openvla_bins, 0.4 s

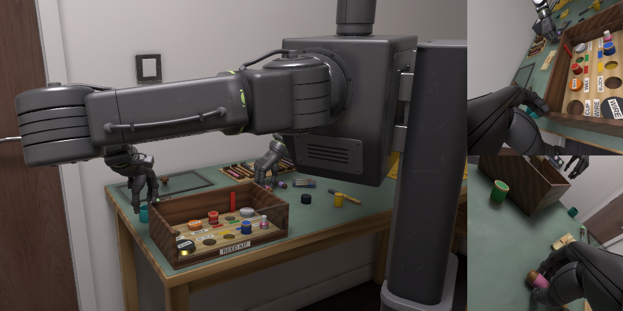R 105 101 1281, 1 95 30, -85 17 -50, 16, tips 13 25 105, 21 54 106, 6 53 106, -9 34 55, -18 33 50. L -203 109 925, -1 96 27, -28 25 -93, 53, tips 13 -6 104, 20 -72 105, 6 -72 105, -8 -33 56, -18 -33 49. Base. Camera 500, 0 -95 -31

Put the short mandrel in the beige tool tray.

128 118 125 128 128 128 0 129 139 124 127 125 126 127 124 126 128 128 125 129 128 126 128 128 128 128 128 128 166 128 128 128 128 128 128 128 128 128 128 128 128 128 128 128 128 128 128
